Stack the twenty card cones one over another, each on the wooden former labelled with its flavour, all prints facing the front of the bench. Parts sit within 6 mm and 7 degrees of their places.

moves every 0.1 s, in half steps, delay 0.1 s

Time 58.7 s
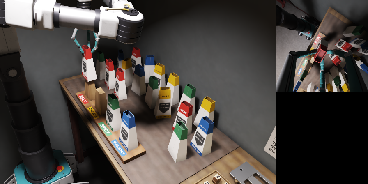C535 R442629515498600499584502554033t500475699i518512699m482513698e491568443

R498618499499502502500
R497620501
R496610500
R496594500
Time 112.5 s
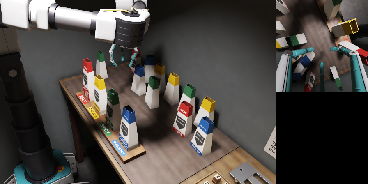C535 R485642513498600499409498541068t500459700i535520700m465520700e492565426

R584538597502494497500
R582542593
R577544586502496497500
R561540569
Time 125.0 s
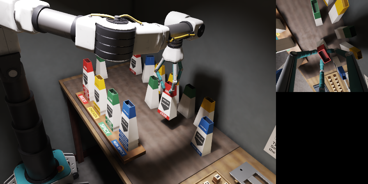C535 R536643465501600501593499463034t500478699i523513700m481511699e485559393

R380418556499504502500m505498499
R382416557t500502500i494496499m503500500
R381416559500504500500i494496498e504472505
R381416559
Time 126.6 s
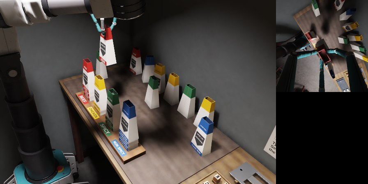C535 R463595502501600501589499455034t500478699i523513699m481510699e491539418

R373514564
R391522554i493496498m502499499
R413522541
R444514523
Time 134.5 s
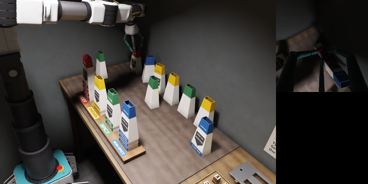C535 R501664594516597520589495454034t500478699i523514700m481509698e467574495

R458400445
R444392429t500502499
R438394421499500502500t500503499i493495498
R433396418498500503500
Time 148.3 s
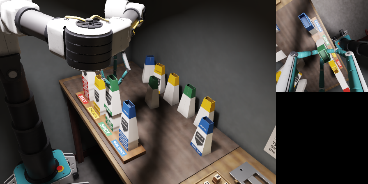C535 R479634458495600498411497546032t500479699i523513700m482509699e472554372

R496554500
hold
R497512501
hold
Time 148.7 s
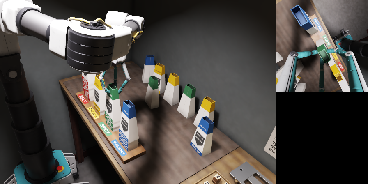C535 R479645458495600498411497546032t500479699i523513700m482509698e473556373

hold
Rm504499499
hold
Ri492495497
R496500502t500498500i497498498m499502500
Rt500488501i506503500m489507501
Rt500481501i511507500m483511501
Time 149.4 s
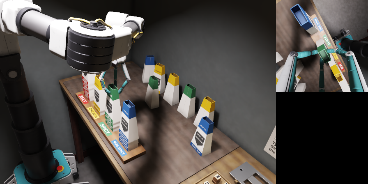C535 R479646458496600498411497546033t500479699i523513699m482509698e473556373

Rt500483501i512507501m484511501
R496496500t500491500i508505500m491506500
R496490500m497502500
R496466500
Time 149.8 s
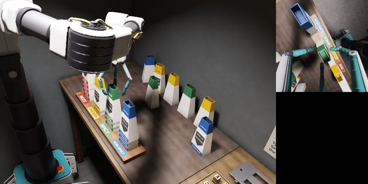C535 R479646458495600498411497546069t500459700i535520700m465521700e473556373

R497440501
R497414501
R501402503
R523420509
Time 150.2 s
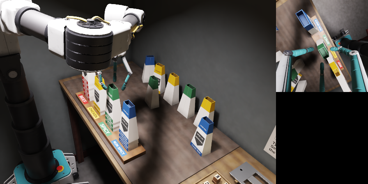C535 R479637458496600499411497546069t500459700i535521700m465521700e472555372

R549446520
R582480531499500497500
R606502540500500496500
R620520544501500494500e535500547
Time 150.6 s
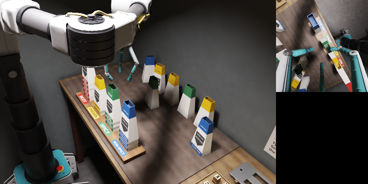C535 R488629461496600499411497546070t500459700i536521700m465521700e474553375

R626530547504500493500
R626538547504500493500
R626540547504500493500
R626542547504500493500
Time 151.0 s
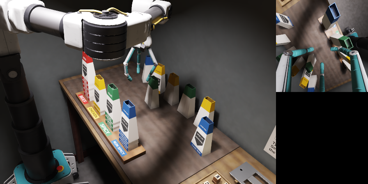C535 R508634468498600500411498546070t500459700i535521700m465521700e480553384

R626542547502500492500
R627542546503500490500
R627542546503500490500e532516580
R627540546505500491500
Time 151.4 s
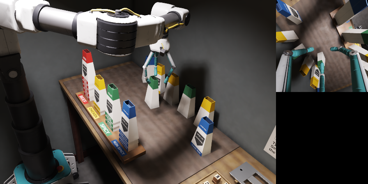C535 R526640475500600501411500546070t500459700i535521700m465521700e486556395

R626540547505500491500
R626540547
R624540546502500492500
R624536546502500492500
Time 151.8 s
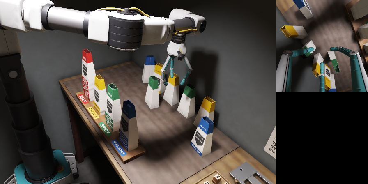C535 R549648483504600504411502546070t500459700i535521700m465521700e490559410

R616534544
R598526538501500494500
R573518530
R544508517
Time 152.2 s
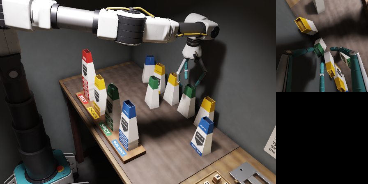C535 R567653490506600504411503546070t500459700i535521700m465521700e493564430

hold
hold
hold
hold
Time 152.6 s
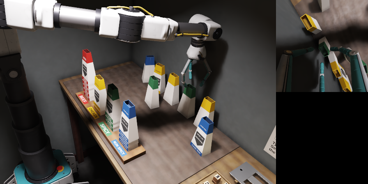C535 R572654491507600504411504546070t500459700i535521700m465521700e492566439

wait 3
R494496499
hold
R494494499
hold
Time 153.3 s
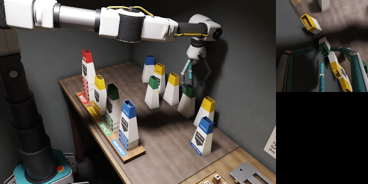C535 R572654491507600504411504546070t500459700i535521700m465521700e492566439

hold
hold
R493528500t500503500i498498500m502499500
R492554502t500509500i493496500m507496500
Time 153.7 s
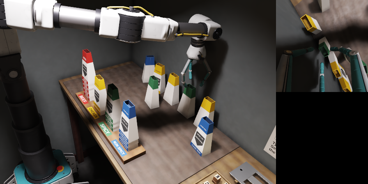C535 R572654491507600504411504546069t500459700i535521700m465521700e492566438

R492566502500498500500t500512500i490494500m510494500
R495552501t500512500i489494500m510494500
R496530500t500505500i490494500m510494500
Rt500505499i494497499m506497499
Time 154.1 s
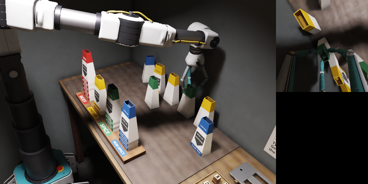C535 R571664491507600504411504545044t500473700i525514700m475515700e491570441

Rt500502500i499499500m501499500
Rt500501500i498499500m502499500
Rt500504499i492495498m508496498
R493494500i491495498
R484472495t500505499i490494497
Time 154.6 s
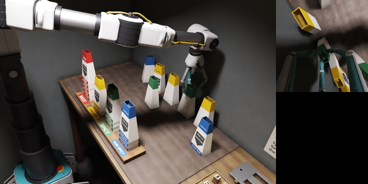C535 R571665491507600505411504545038t500475699i522513700m479512699e491572442

R471444490500498500500i491495498m506499499
R449414481500482500500t500503499i493496498m505501499
R425400474500464500500m504501499
R412402468500440500500
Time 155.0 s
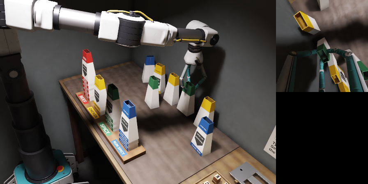C535 R568659490507600505410504543035t500477699i522513700m480510699e492568434

R407408468500424500500t500502500m505501499
R410416467499412502500i492495498m506500499
R411420470499406502500t500503500
R414424469498406503500t500504499i491495498m506497499
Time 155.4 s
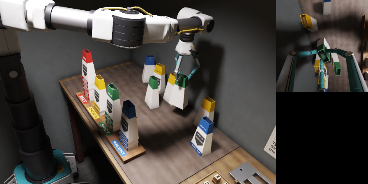C535 R555644485506600507401505509035t500476699i522513700m480511699e491560414

R415424470499404502500e484472434
R415426470499404502500t500503499i492496498m505498499e484472441
R414426472499404502500t500501500i493496498m504500499e481472442
R414426472499406502500m504501499
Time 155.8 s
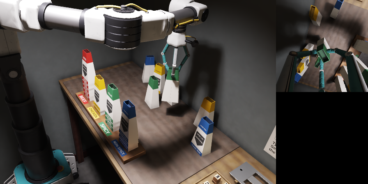C535 R542633481502600508409505458034t500477699i522513700m481509699e489555403

R415424470497406501500
R415424470497404501500
R414424472497404501500
R414426472499404502500
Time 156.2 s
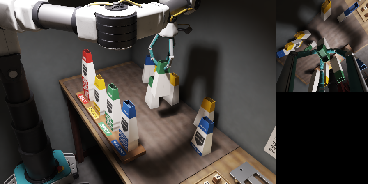C535 R529622476498600507442504419035t500477699i522513700m481509699e485551394

R414426472499404502500
R414426472497404501500
R414426472498404499500
R414426472498406499500e480480467
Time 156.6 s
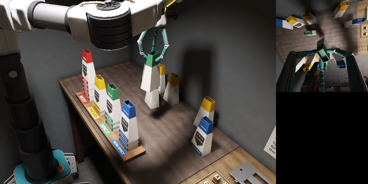C535 R516610471495600504490504401035t500477699i522513700m481509699e483548388

R414426472500406500500e481480470
R414426472499406502500e481480470
R414430472499404502500
R411440470498404499500
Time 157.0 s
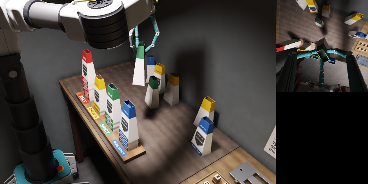C535 R503599467495600501540503408035t500477699i522513700m481509699e480545384

R406456469498406499500
R397488466500420500500
R393520464499436502500i493495498m505502499
R405538468499460502500
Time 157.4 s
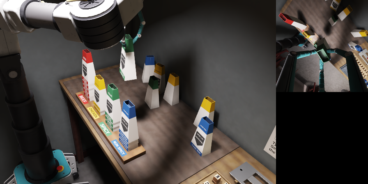C535 R489592461496600498579502439035t500477699i523513700m481509699e477544379

R425540474
R451528485i492497498m503499499
hold
hold
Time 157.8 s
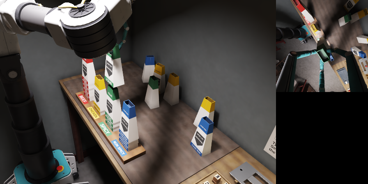C535 R477598457496600497589502454035t500477699i523512700m481510699e473546374

hold
hold
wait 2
R497498501
R499498502
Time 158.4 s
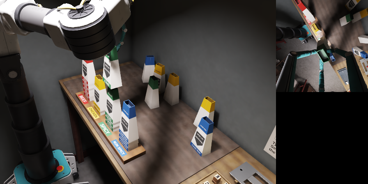C535 R476598456495600497589503454035t500477699i522513700m481509699e473547373

Ri493495498m504501499
hold
hold
R496498502
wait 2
R498526499503498499500
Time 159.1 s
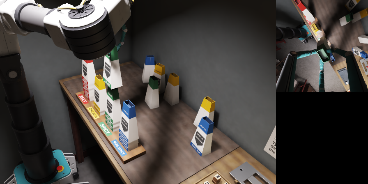C535 R476599457495600497589503454035t500477699i523512700m481509698e473547373

R499556495504498500500
R499596495504498500500
R499622495
R497638498e480528472
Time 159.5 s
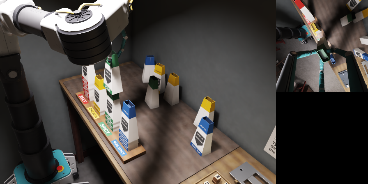C535 R476606456495600499589504454035t500477699i523512700m481509698e471549371

R496642500e485526479
R496628500e489520487
R496610500t500503499i492496498m505500499
R496580500t500504499i491495498m506500499
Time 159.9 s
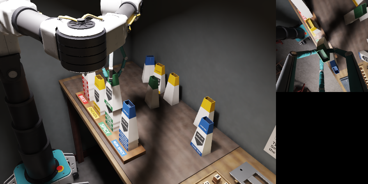C535 R476630456495600499589504455035t500477699i523512700m481509698e470553369

R496554502t500503499i492496498m505501499
R496530502t500501500i493496498m504501500
Rm503499500
hold
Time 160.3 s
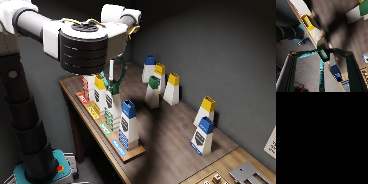C535 R476638456495600499589504455034t500477699i523512700m481510698e470555369

hold
R496498500
hold
Ri495497499m503500500
Rt500501500i498499500m501500500
R497500501t500499500i501500500m499500500
Rt500498500i501501500m499501500
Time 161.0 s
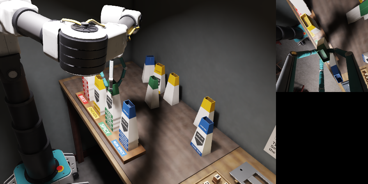C535 R476639456495600499589504455035t500476699i523513700m481509699e470555369

Rt500497500i501501500m498502500
R497496501t500497500i502501500m497502500
R496490502t500495500i504503500m493504500
R496466502t500490500i509505499m489507500
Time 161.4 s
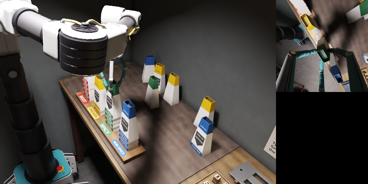C535 R476639456495600499589504455041t500473699i525514700m478511699e470555369

R496440502t500487500i510506499m488508500
R497414501i507504499m492507500
R500404504i503502500m496504500
R514420520
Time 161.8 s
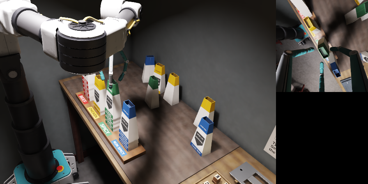C535 R476630456496600500589504455067t500460699i535520699m466519699e470554369

R532450540
R556490566500504500500
R573518584499506497500e556500573
R582542593500510496500e556508585
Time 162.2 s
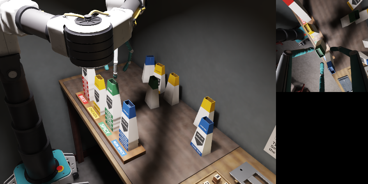C535 R482623462495600500589504454068t500459699i535520699m465520699e473553374

R584554597500510496500e554510588
R582562596500512496500e550514588
R583564594500512496500e544518590
R583566594500512496500
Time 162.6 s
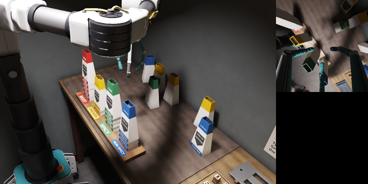C535 R496632477496600499586503449068t500459699i535520699m465520699e483554389

R583566594503510495500
R583566594503510495500
R583566594501510494500
R580566592500510496500
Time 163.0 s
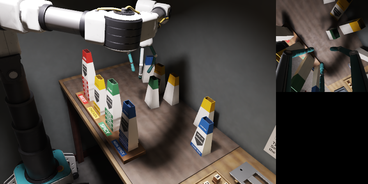C535 R509643492498600500583502444068t500459699i535520699m465520699e489558404

R574564586500508496500
R560554571
R545542553
R525524532
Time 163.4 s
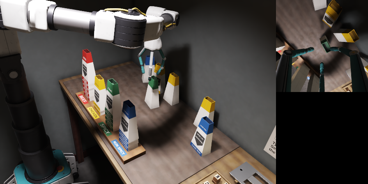C535 R521653505499600500580501441068t500459699i535520699m465520699e492563421

hold
R503502507
hold
hold
hold
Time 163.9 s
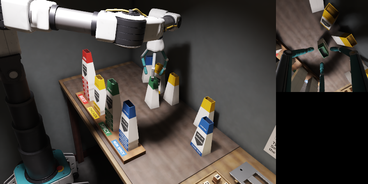C535 R524655508500600500580500440068t500459699i535520699m465520699e493565426

R497524501t500502500i497499500m502499500
R496550500500502500500t500508500i493496500m507496500
R496558500t500512500i490494500m510494500
R497548501t500512500i490494500m510494500
R497526501t500506500i495497500m505497500
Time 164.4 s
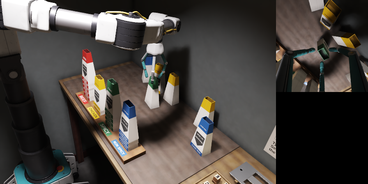C535 R524661508500600500580500440055t500467699i529517699m471517699e492568427

R496512500t500504499i494497499m506497499
Rt500501500i498499500m501499500
Rt500504500i496498500m504498500
Rt500503501i500501501
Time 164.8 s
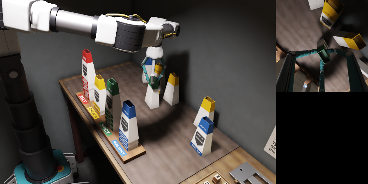C535 R524665508500600500580500440039t500474699i523513699m478513699e492569427

R496494500t500501500i497499499m502499500
R493470496t500503498i492495497m506497498
R487440487500504500500t500502498
R475408476500522500500t500505499i491494498m507497498
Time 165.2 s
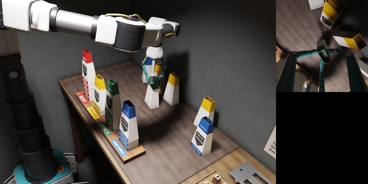C535 R524664507500600500580500440037t500476699i522513699m479511699e492569427

R463390464500544500500m507499499
R457388458500566500500e496448437
R454396456500582500500i492495498e493452438
R456404457498590499500m505500499e492456444
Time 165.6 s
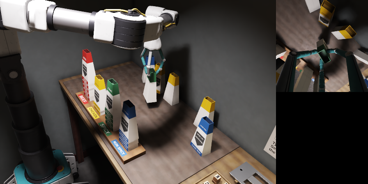C535 R520649503500600501568500426034t500477699i522512699m481510699e492562419

R457410458497594501500e491460445
R457410458499596502500e490464450
R457412458499598502500
R457410458500598500500
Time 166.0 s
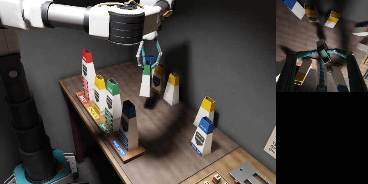C535 R513635496501600500525500403034t500477699i522512700m481510699e491555410

R457410458500598500500m506501499
R457410458497598501500
R457412458497596501500m505498499
R456412460499596502500
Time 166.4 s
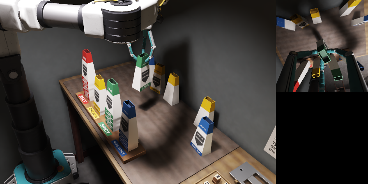C535 R507621489501600500472501404034t500478699i523513700m481511699e488550402

R457412458500596500500
R457412458499598502500
R457412458497598501500e481468461
R457412458497598501500
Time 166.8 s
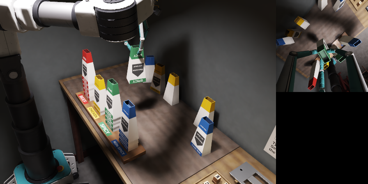C535 R501608483501600500428500430034t500478699i523512700m481509699e486546396

R457412458497596501500
R456414460499596502500
R457418458500596500500
R454432456500598500500
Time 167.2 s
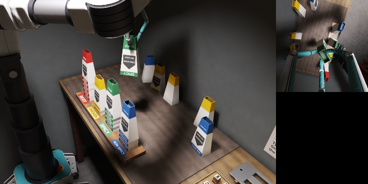C535 R495594476500600499403500476034t500478699i523512700m481509699e483541391

R450450451499596502500
R441484439499586502500
R432514431499572502500
R435534433497548501500
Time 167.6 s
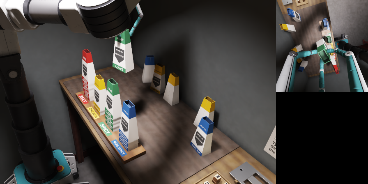C535 R488586468499600500404499526034t500478699i523512700m481509699e480539385

R446538447
R464528467
hold
R490504497
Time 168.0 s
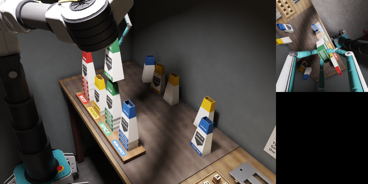C535 R480591459499600499411500546034t500478699i523512700m481509699e474543375

Rm506500499
hold
hold
R499526502502500501500
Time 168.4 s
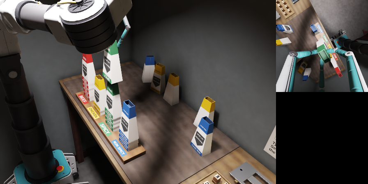C535 R479592458499600499411500546034t500478699i523512700m481510699e474543375

R500556500501498503500m505498499e485512479
R500596500
R500622500
R497638501
